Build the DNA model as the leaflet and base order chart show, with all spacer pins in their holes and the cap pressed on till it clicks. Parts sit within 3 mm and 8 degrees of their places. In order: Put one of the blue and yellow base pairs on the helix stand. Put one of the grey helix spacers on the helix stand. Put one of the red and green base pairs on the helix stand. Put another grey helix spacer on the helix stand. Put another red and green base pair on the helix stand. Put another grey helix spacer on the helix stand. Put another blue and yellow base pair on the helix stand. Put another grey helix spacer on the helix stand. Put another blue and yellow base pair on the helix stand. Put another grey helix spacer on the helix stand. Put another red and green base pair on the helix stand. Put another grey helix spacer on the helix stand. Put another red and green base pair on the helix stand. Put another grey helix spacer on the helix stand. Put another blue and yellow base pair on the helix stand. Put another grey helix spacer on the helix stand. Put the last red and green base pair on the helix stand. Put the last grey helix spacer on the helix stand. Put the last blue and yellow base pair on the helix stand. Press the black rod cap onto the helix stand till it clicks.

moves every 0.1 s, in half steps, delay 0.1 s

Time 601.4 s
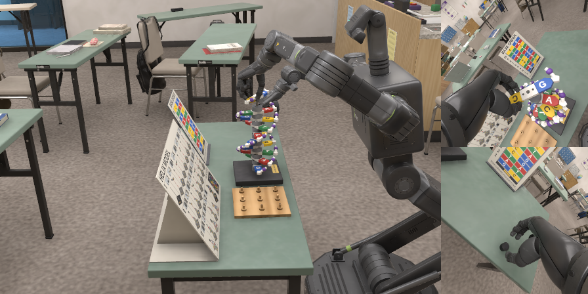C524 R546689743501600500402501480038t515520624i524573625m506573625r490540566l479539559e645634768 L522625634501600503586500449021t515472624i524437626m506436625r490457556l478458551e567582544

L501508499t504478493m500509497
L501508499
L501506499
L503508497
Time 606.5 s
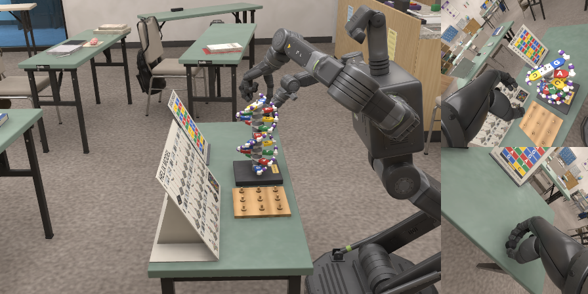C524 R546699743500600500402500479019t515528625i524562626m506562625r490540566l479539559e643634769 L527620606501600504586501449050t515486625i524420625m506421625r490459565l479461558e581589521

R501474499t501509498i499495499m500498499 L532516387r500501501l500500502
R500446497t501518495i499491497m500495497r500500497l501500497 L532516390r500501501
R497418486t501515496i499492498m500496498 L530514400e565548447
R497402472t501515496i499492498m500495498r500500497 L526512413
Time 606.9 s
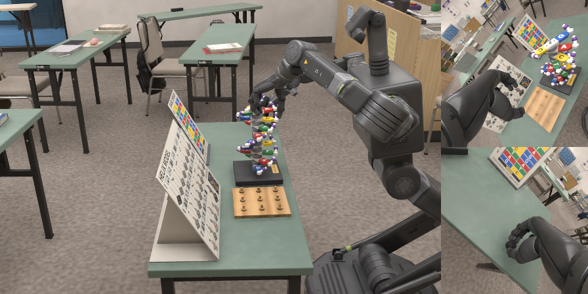C524 R546689742500600500402500479017t515530624i524561626m506562625r490540564l479539557e644634768 L534624583501600504586501450050t515486625i524420625m506421625r490460566l478461560e594601506

R493396456t502516495i498491497m500493497r500500497l501500497e480502503 L519508434499500499500
R489402443t502518495i498490497m500492497r500500497e463496508 L512506458
R486406435t503520493i498489496m500491496e448486510 L506502480
R488410431t503521493i498488496r500500497l500500498
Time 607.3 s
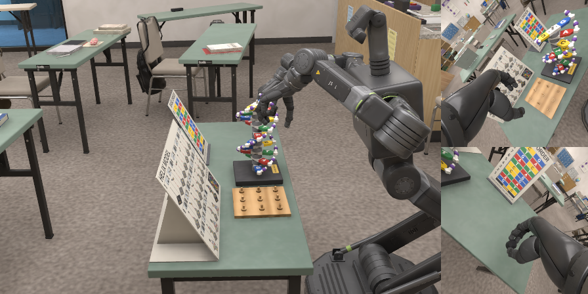C524 R544669731500600501402500479016t515530624i524561626m506562625r490540560l480539554e637633770 L537625573502600503586500449050t515486625i524420625m506421625r490460566l478461560e601606502

R486414426
R485418422r500501497l500501498
R485422419 L499500499
R485426414t502517494i498490496m499493497l500501499
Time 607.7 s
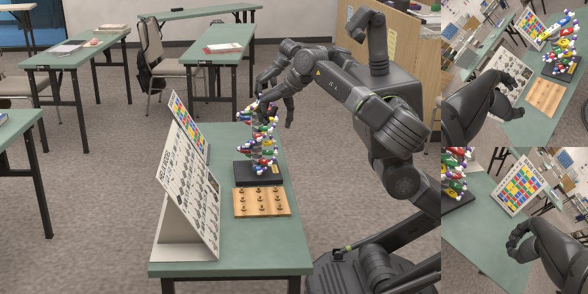C524 R541651716500600501402500480016t515531624i524561626m507562625r491540558l479540552e622625770 L537625573502600503586500449050t515486625i524420625m506421625r490460566l478461560e601606502

R484432409t503519494i498489496m499492497r499501499l500501499
R484436407t503521493i498488496m499491496e408436472
R485440405t502514496i499491497m500494498r499501499l500501499e413428463
R485444402r500501499
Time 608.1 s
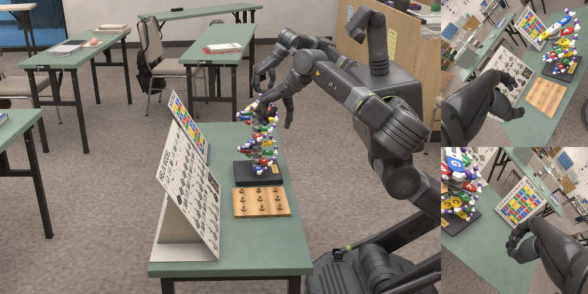C524 R537638696500600501402500479016t515531624i524561626m506562625r490541557l479541551e602612765 L536625573502600503586500449050t515486625i524420625m506421625r490460566l478461560e601606502

R482446402i498491497r500502499 L503498500
R484446401499500501500l500501500
R484446401
R484446401e437434425
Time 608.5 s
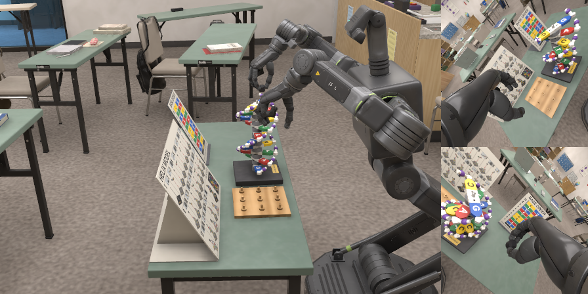C524 R533627675500600500402500480017t515530624i524561626m506562625r490543556l478542551e585598752 L536625573502600503586500449050t515486625i524420625m506421625r490460566l478461560e601606502

R485448402e445434419
R485450402e450442415
R484458401e453452412
R485470402e458460412
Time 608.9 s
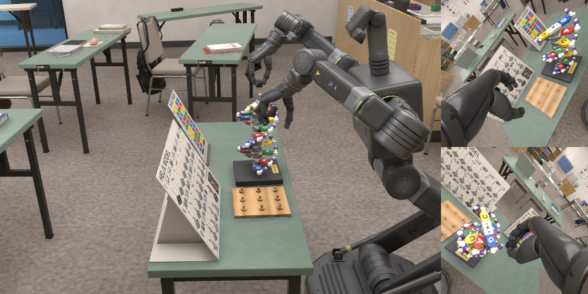C524 R530618657500600501402500480017t515530624i524561626m506562625r490543556l478542551e576588739 L536625573502600503586500449050t515486625i524420625m506421625r490460566l478461560e601606502

R489490421t503516495i498490497
R493506442t503518495m500492497
R496522470t503520493i498488496m500491496
R499526490
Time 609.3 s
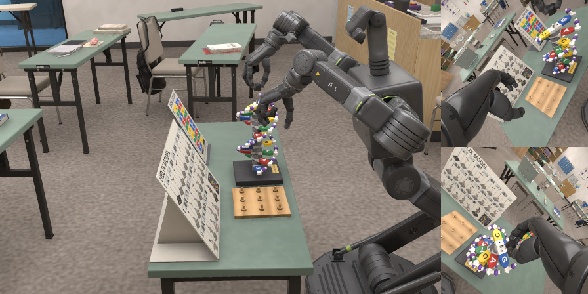C524 R527618641500600501402500479016t516531624i524562626m506562625r490543556l478542551e568583723 L536625573502600503586500450050t515486625i524420625m506421625r490460566l478461560e601606502

R501518501t502514496i499490497m500494498
hold
hold
hold
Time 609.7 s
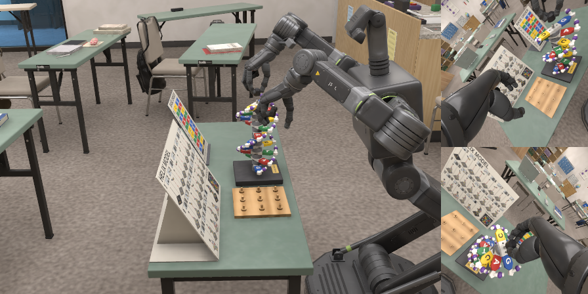C524 R527620641500600500402500480016t516530624i524561626m506562625r490543556l478542551e567584723 L536625573502600503586500449050t515486625i524420625m506421625r490460566l478461560e601606502

hold
hold
R501498507 L503498506
hold
hold
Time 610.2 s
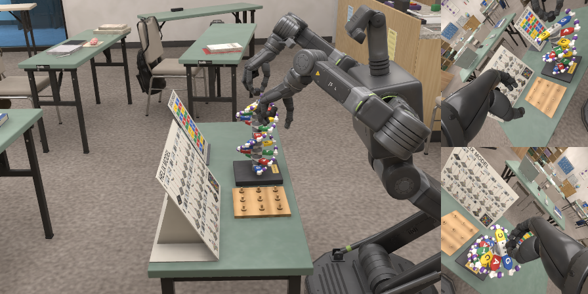C524 R527620641500600500402500480016t516530624i524561626m506562625r490543556l478542551e567584723 L536625574502600503586500450050t515486625i524420625m506421625r490460566l478461560e601606502

hold
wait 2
R503502500
R503506500
R503508503
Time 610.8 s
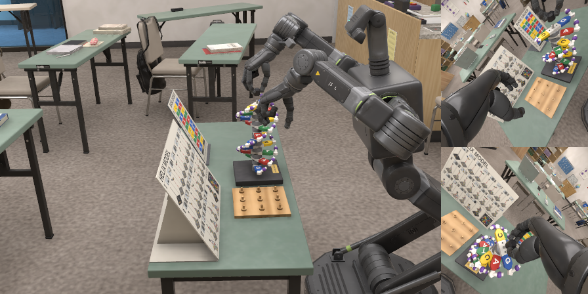C524 R527621641500600500402500480016t516530624i524561626m506562625r490543556l478542551e567584723 L536625573502600503586500449050t515486625i524420625m506421625r490460566l478461560e601606502

R503508503
R503510503
R501510501
R501510501
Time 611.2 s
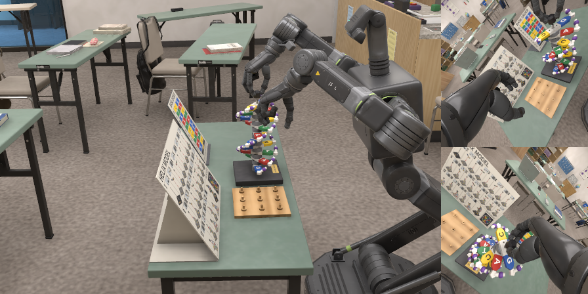C524 R527623641500600500402500480016t516530624i524561626m506562625r490543556l478542551e567585724 L536625574502600503586500450050t515486625i524420625m506421625r490460566l478461560e601606502

R503510503
R503510503
R503508503
R501508501
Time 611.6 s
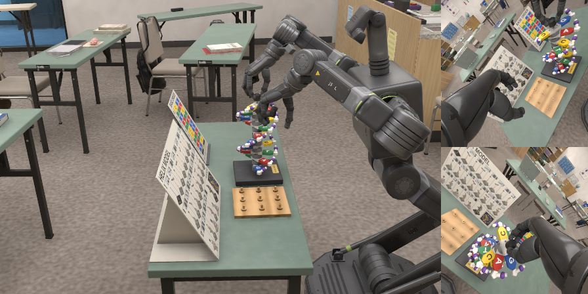C524 R527626641500600500402500479016t516530624i524561626m506562625r490543556l478542551e566586724 L536625573502600503586500450050t515486625i524420625m506421625r490460566l478461560e601606502

R501508501
hold
hold
hold
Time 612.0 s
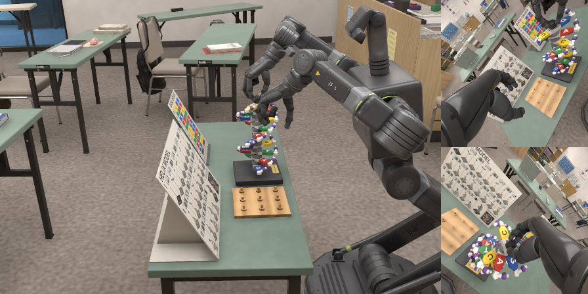C524 R527627641500600500402500479016t516530624i524561626m506562625r490543556l478542551e566587724 L536625574502600503586500450050t515486625i524420625m506421625r490460566l478461560e601606502

R503502503t504521493i497487495m499491496
R503506503t504523492i497486494m499490495e503496500
R503506503t504524491i497485494m499489495
R503508503t504526490i497485494
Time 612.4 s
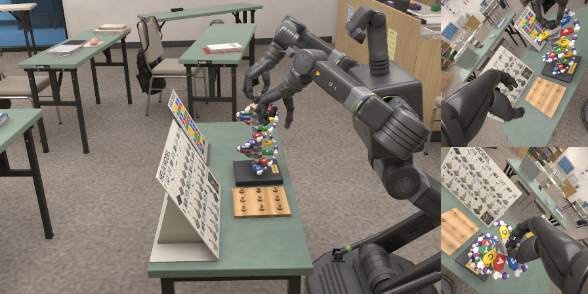C524 R527628641499600500402500480016t516530624i524561625m506561624r490543556l478542551e566586724 L537625573502600503586500450050t515486625i524420625m506421625r490460566l478461560e601606502

R503510503t504529489i497483494m500488495 L500498503
R503512503t504532487i496481493m500487494
R503512503t504533486m500486494
R503512503
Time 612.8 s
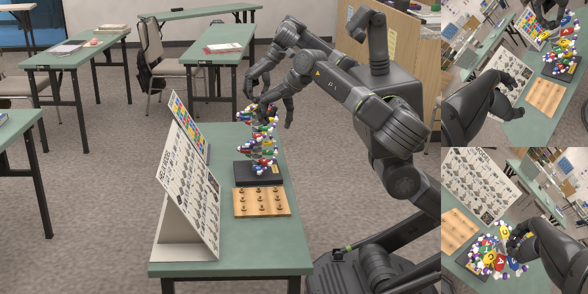C524 R527628641499600500402499480015t516531624i523561626m506561624r490543556l478542551e566586724 L536625574502600503586500450050t515486625i524420625m506421625r490460566l478461560e601606502

R503514503i497480492
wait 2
R503508503
R503502503
R503496503
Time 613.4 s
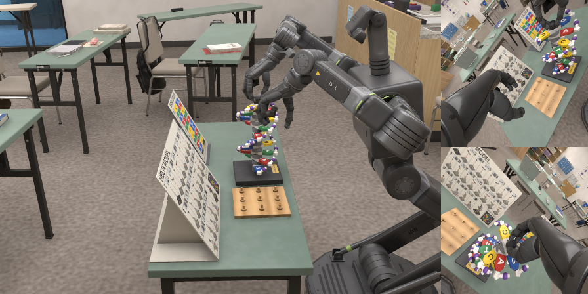C524 R527628641499600500402499480015t516531624i523561625m506561625r490543556l478542551e566586724 L536625574502600503586500449050t515486625i524420625m506421625r490460566l478461560e601606502

R503492503
R503492503
R503492503t503526490i498484494m499489495
Rt503527490
Rt504530488i497482493m499487494
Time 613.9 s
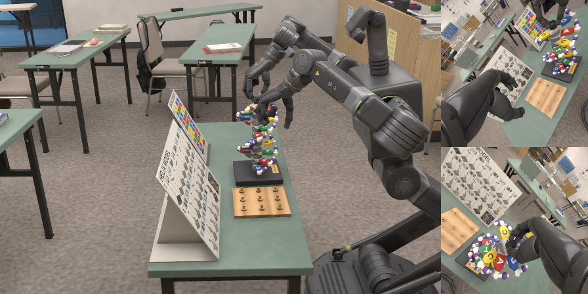C524 R527628641500600500402500479015t516531624i524561626m506561625r490543556l478542551e566586724 L536625574502600503586500450050t515486625i524420625m506421625r490460566l478461560e601606502

Rt504533486i495480492m500486493
R503498503
hold
hold
hold
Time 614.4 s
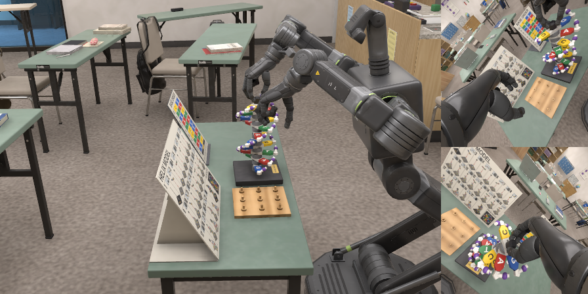C524 R527628641499600500402499479015t516531624i522561626m506561625r490543556l478542551e566586724 L536625573502600503586500450050t515486625i524420625m506421625r490460566l478461560e601606502

R503498503500500500500
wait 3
Rt502524492i499485495m500490496
Rt500507498i500496499m500497499
Rt500499500i500501500m500501500
Rt500499500i499502500m500501500
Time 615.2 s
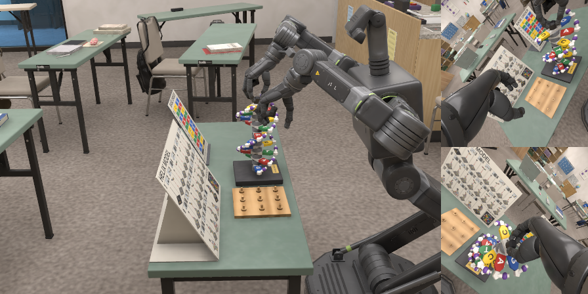C524 R527628641499600500402499479016t516530625i523561626m505561625r490543556l478542551e566586725 L536625574502600503586500449050t515486625i524420625m506421625r490460566l478461560e601606502

Rt500498500i499502500m500502500
Rt500498500i499502500m500502500
Rt500494499i499506499m500506499r500499502l500499501
Rt499491500i500511499m500511500r500498504l501498503
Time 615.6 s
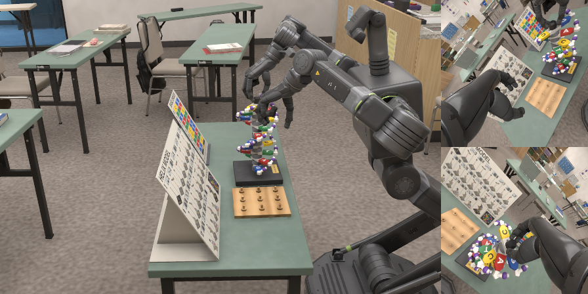C524 R527628641499600500402499479024t516527625i522566626m505565625r490543556l478542551e566586724 L536625574502600503586500449050t515486625i524420625m506421625r490460566l478461560e601606502

Rt499493500i501509499m501509500r500497505l501498506
Ri502504500r500499506l500499503
Rt500499500
Rr500500504l500500502
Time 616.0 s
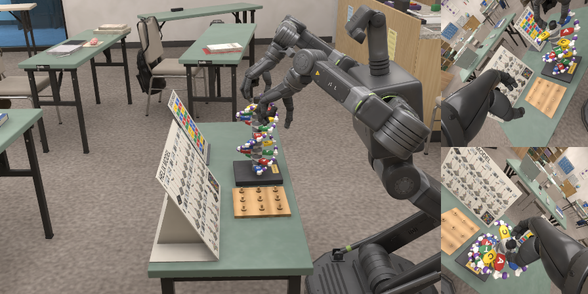C524 R527628641499600500402500479039t515520625i523574625m506574625r490541563l478540555e566586724 L536625574502600503586500449050t515486625i524420625m506421625r490460566l478461560e601606502

R501492501t500498500i500502500m500502500r500500502
R501472501t500494500i500506500m500506500r500500502
R503452506l500500502
R504440516r500500501
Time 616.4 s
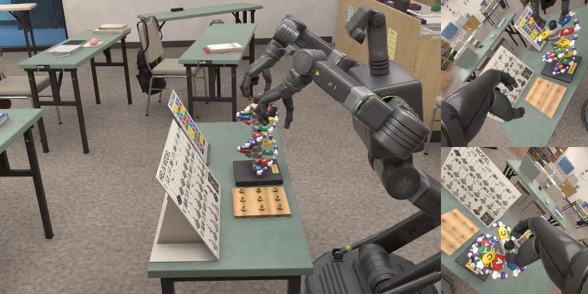C524 R527623641499600500402499479048t515516625i523578625m506578625r490541565l478540558e567585724 L536625574502600503586500450050t515486625i524420625m506421625r490460566l478461560e601606502

R507440530501502499500m500501500
R508454554501508499500l501499501
R509472575500514500500e535498550
R512482592500516500500e542506563
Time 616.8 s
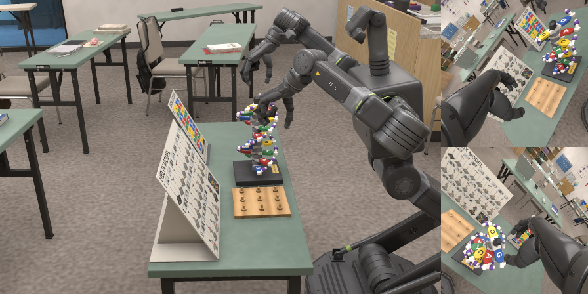C524 R528614651500600501401500485051t515514624i523579625m506579625r490540566l479539559e572583730 L536625573502600503586500450050t515486625i524420625m506421625r490460566l478461560e601606502

R513484602500516500500e546514567
R513488602500516500500
R513488599500514500500
R512488584500512500500
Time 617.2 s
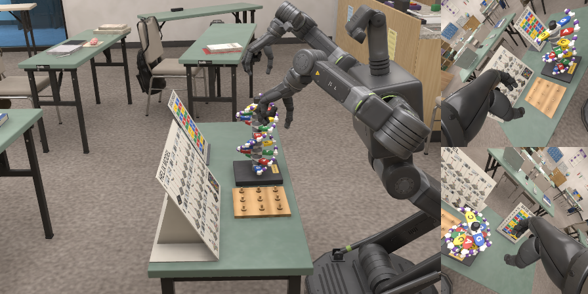C524 R530611669500600500400500495051t515514624i523579625m506579625r490540566l479539559e580586741 L536625574502600503586500449050t515486625i524420625m506421625r490460566l478461560e601606502

R511490568500508500500
R508492551501506499500
R507494533501504499500
R504496516
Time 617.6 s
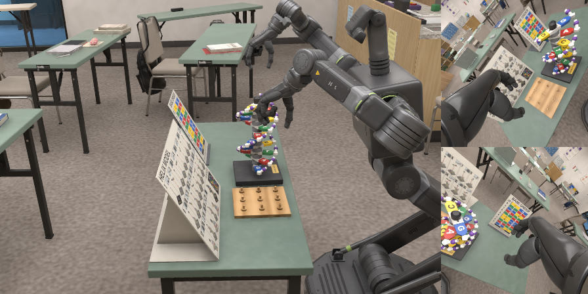C524 R532610683500600500400500501051t515514624i523579625m506579625r490540566l479539559e587591750 L536625574502600503586500450050t515486625i524420625m506421625r490460566l478461560e601606502

hold
hold
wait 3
R501498499
hold
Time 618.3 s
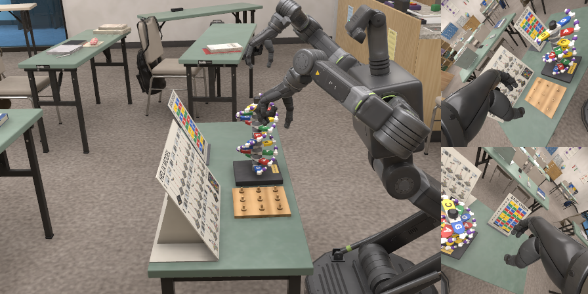C524 R532610684500600500400500501051t515514624i523579625m506579625r490540566l479539559e588591750 L536625574502600503586500449050t515486625i524420625m506421625r490460566l478461560e601606502

hold
R503498500
hold
hold
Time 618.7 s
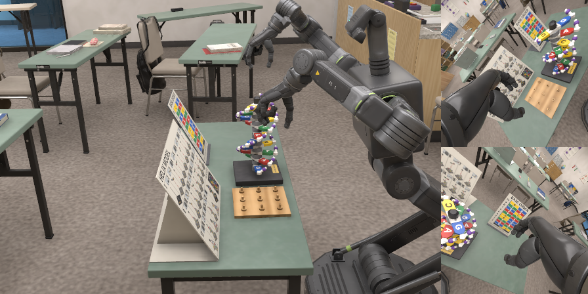C524 R532610683500600500400500501051t515514624i523579625m506579625r490540566l479539559e587591750 L536625574502600503586500449050t515486625i524420625m506421625r490460566l478461560e601606502

hold
hold
hold
hold
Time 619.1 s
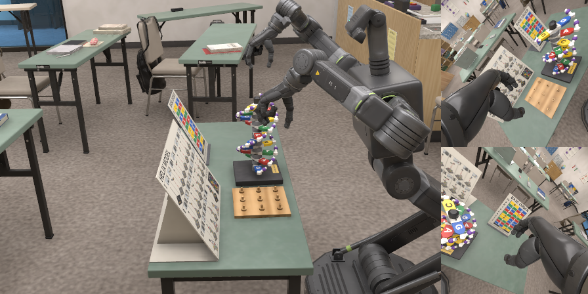C524 R532610683500600500400500501051t515514624i523579625m506579625r490540566l479539559e587591750 L536625574502600503586500449050t515486625i524420625m506421625r490460566l478461560e601606502

done
